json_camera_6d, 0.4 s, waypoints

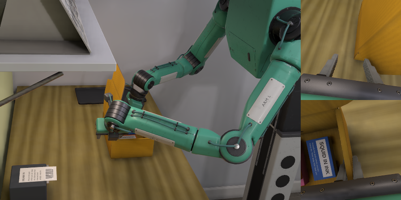R -113 95 1735, -41 85 32, -23 -43 87, 9. L -150 128 1430, -24 39 89, 97 1 25, 61. Base. Camera 862, 9 -90 -42
{"right": {"position": [-0.113, 0.095, 1.735], "rotation": [-0.881, -0.288, -0.374, -0.229, -0.432, 0.872], "gripper": 0.009}, "left": {"position": [-0.150, 0.128, 1.430], "rotation": [-0.094, -0.920, 0.381, 0.967, 0.006, 0.253], "gripper": 0.061}, "base": [0.000, 0.000, 0.000]}

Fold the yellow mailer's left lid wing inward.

{"right": {"position": [-0.113, 0.094, 1.735], "rotation": [-0.881, -0.292, -0.372, -0.226, -0.431, 0.874], "gripper": 0.008}, "left": {"position": [-0.140, 0.100, 1.475], "rotation": [-0.043, -0.988, 0.148, 0.971, -0.006, 0.240], "gripper": 0.050}, "base": [0.000, 0.000, 0.000]}
